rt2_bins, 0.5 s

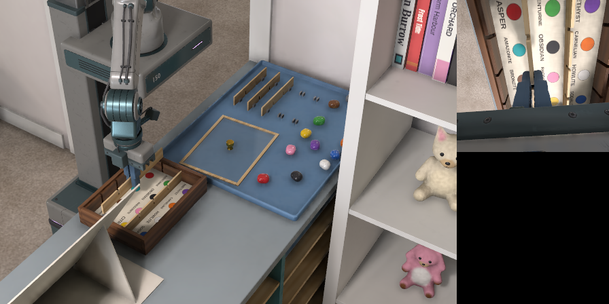R 394 -447 74, 0 2 -100, 100 2 0, 3. Base. Camera 1302 -1418 1291, -42 63 -65, 84 55 0

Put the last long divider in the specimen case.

0 128 126 123 128 128 128 254 128 128 128
